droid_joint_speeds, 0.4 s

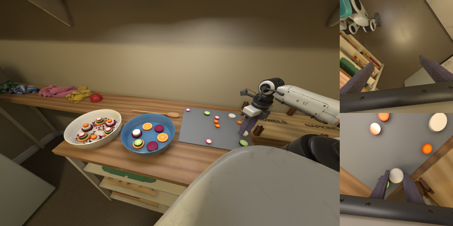R joints 101 125 -100 104 -97 91 0, 166 -632 896, 0 -1 -100, -35 -94 1, 38. L joints 14 136 3 93 137 -104 5, 304 447 1235, 0 0 -100, 0 100 0, 128. Torso joints 362. Base. Head -43 38. Camera 133 -59 1344, 58 -54 -61, -68 -73 0

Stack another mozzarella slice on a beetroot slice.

[0.03, -0.22, 0.22, 0.43, 0.15, 0.29, 0.63, 0.71, 0.00, 0.00, 0.00, 0.00, 0.00, 0.00, 0.00, 0.00, 0.000, 0.000, 0.000, 0.000, 0.00, 0.00]
